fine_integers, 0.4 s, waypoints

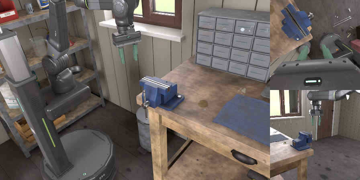R 146 -539 1105, 0 1 -100, -91 42 0, 49. Camera -449 -1166 1506, 58 60 -55, 67 -74 -10
14596,-53904,110472,-16852,26469,117,4901

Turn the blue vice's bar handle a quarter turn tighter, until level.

9809,-65426,105683,-21044,23300,-34,4001
